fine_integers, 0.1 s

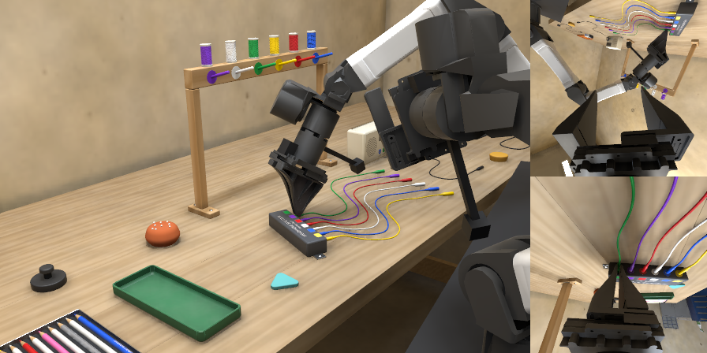R 490 -25 28, 27 44 -86, -85 53 1, 4. L 215 119 230, 51 -83 -23, 76 56 -33, 75. Camera 21 794 428, 52 -79 -33, -84 -54 -4
49030,-2548,2805,-12767,23247,3645,434,21498,11853,22969,6298,17999,-9505,7500

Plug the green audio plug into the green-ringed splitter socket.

49154,-2474,2838,-12747,23189,3642,1636,21500,11850,22969,6299,17999,-9506,7500
